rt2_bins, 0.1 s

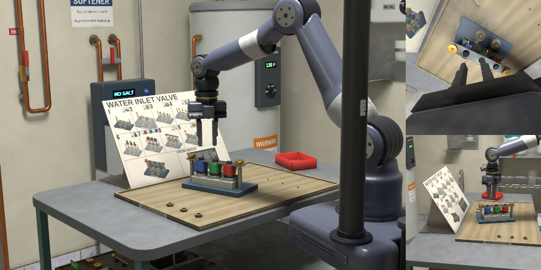R 540 209 155, 0 0 -100, -30 -95 0, 32. Base. Camera -988 910 501, 90 -40 -19, -41 -91 -2

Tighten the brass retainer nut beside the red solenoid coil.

0 119 123 128 128 128 157 181 128 128 128
